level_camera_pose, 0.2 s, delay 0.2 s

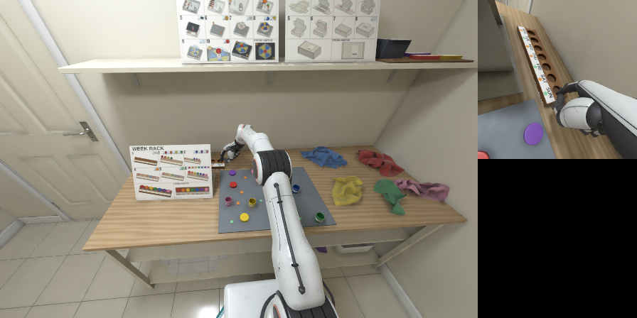R -43 699 802, 10 99 -12, -65 15 75, 0, tips 46 111 134, 43 159 171, 8 57 91, -14 54 83, -31 54 77. Base. Camera 736, 0 63 78, 100 0 0
R489675450510599488435515575000t500500500i500500500m500500500r500500500l500500500 B500500500

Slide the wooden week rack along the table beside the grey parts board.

R490675451510599488436515575000i494494502
